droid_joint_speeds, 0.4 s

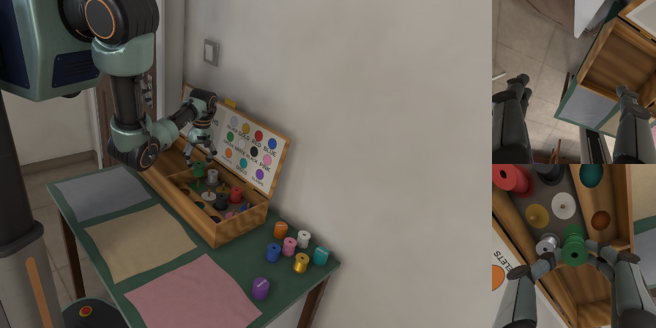R joints 7 -9 96 -9 -103 -142, 453 -189 143, 0 0 -100, -78 63 0, 32, tips 0 -25 145, 12 23 146, -12 24 146. L joints 30 -7 84 -7 -114 91, 559 189 258, 0 0 -100, 0 -100 0, 126, tips 0 75 145, 12 -74 147, -12 -74 147. Torso joints 880. Base. Camera -405 -691 736, 81 31 -50, 42 -90 13

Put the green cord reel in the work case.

[-0.02, 0.04, -0.07, 0.05, 0.09, 0.10, 0.87, 0.000, 0.000, 0.000, 0.000, 0.000, 0.000, 0.000, 0.000, 0.000, 0.00, 0.00, 0.00, 0.01, 0.00, 0.00, 0.00, 0.000, 0.000, 0.000, 0.000, 0.000, 0.000, 0.000, 0.000, 0.000, 0.000, 0.000, 0.000, 0.000]
